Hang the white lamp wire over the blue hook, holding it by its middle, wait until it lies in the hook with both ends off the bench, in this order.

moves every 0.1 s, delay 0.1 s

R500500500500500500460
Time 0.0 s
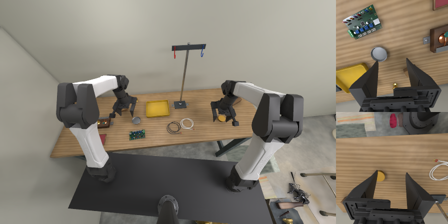C556 R582656340501600500400501504075 L432656348501600500400501505075

R493501501500500500460
R481502503500500500460
R466504506500501501481
R451506510
R443509513500501501500
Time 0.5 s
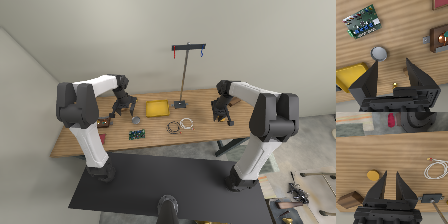C556 R574657340500600500400500505025 L432656348501600500400501505075

R441511513500501501500
R441515512
R442518512500501502500
R449521511
R463522509
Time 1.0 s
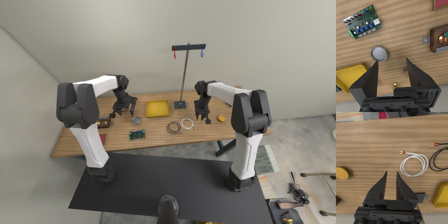C556 R548663345499600500400499506025 L432656348501600500400501505075

R477518505
R487511503
hold
hold
R496503502500493501500
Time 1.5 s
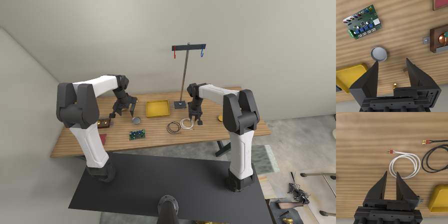C556 R541667346499600500400499506025 L432656348501600500400501505075

R497504501499485501500
R496504500499480501500
R494504500500479501500
R493503500500479501500
R494504501500480501500
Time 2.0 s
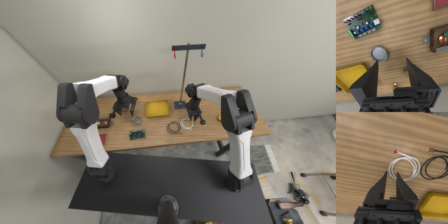C556 R540668346499600500402499479025 L432656348501600500400501505075

R496509501500486501500
R497514499499493500500
R497514498
R498512496
hold
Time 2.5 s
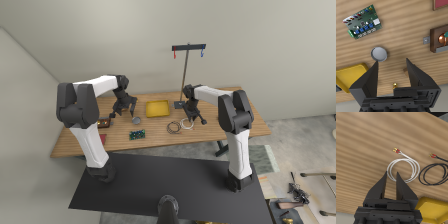C556 R539670347499600501405499468025 L432656348501600500400501505075

R499508496
hold
hold
R499510496498499500488
R499512496
R499513496
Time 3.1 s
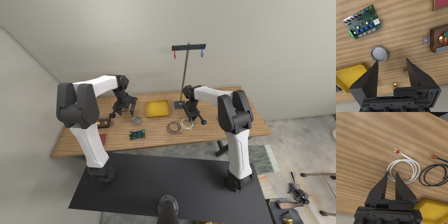C556 R539671347498600500405499468013 L432656348501600500400501505075

R499512496
R498511497
R498511497
R499512496
R499514496
hold
R499514496
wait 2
R499514496499499500487
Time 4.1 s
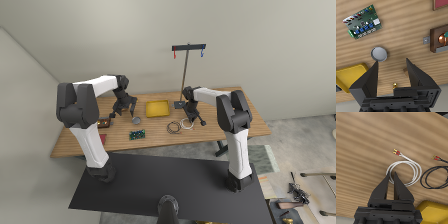C556 R539673346499600500405499468013 L432656348501600500400501505075

hold
hold
hold
hold
hold
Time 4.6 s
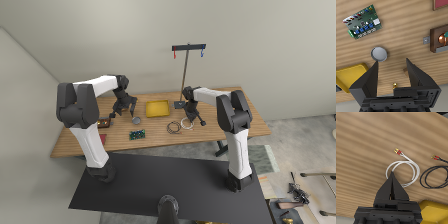C556 R539673347498600500405498468000 L432656348501600500400501505075

R500506496502499500500
R500496497505500500500
R500482498510505501500
R500466500513512502500
R499448505518520505500
R498439509522525508500
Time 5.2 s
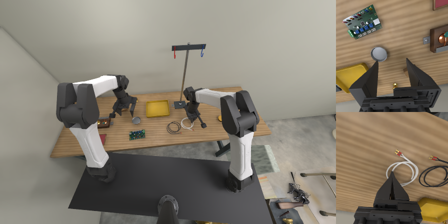C556 R540670345498600508403500474000 L432656348501600500400501505075

R499436509523528510500
R503439507521529511500
R506442508519529513500
R508442509518529515500
R509439510519528517500
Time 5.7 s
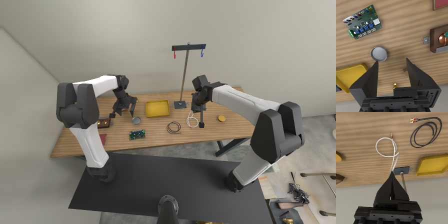C556 R539642349493590542402486514000 L432656348501600500400501505075

R508437511519527518500
R507436511520525520500
R506435513520524522500
R506435513520523524500
R505435514519521526500
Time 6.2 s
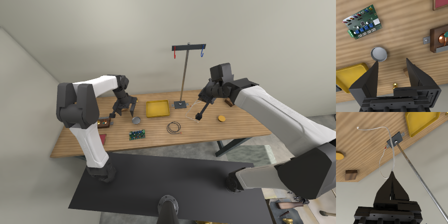C556 R541614354491572569424450542000 L432656348501600500400501505075

R506435515519519527500
R507436518519518527500
R508438519518515526500
R507440520518512525500
R507444520517510523500
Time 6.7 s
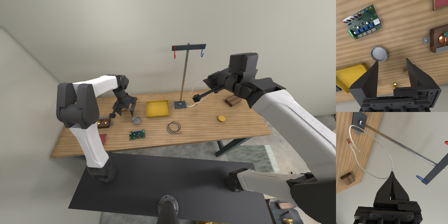C556 R543588362489547588466416541000 L432656348501600500400501505075

R504449519515507520500
R502458516512505515500
R500469514508503510500
R500484510505501506500
R500492507
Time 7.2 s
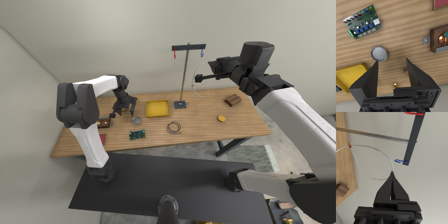C556 R545571369489528595495404528000 L432656348501600500400501505075

hold
hold
hold
hold
hold
